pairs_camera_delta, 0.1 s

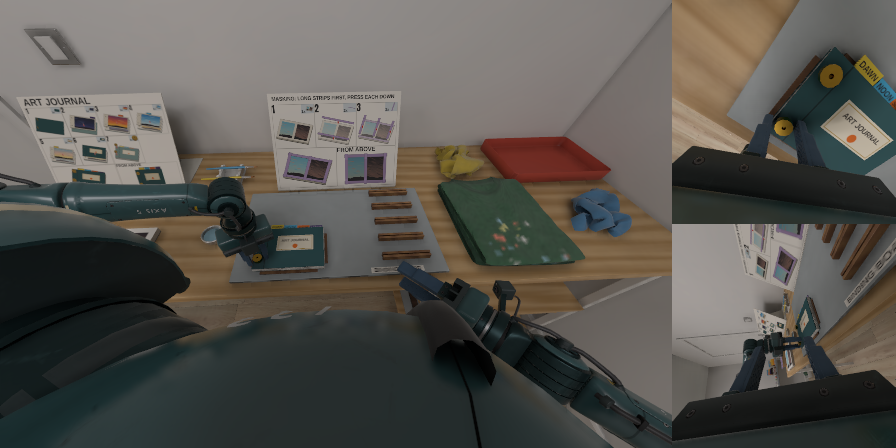R 130 98 413, -69 -42 58, 26 61 75, 55. L -203 86 577, 0 65 76, 88 -36 31, 31. Base. Head 22 50. Camera 536, 0 -64 -77

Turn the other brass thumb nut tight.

R: position x=+0 y=+0 z=+0 | L: position x=+0 y=+1 z=+0 rotation rx=+0.0 ry=-17.9 rz=-20.8 | base forward=+0 left=+0 turn_left=+0.0 | head pan=-0.1 tilt=+0.0
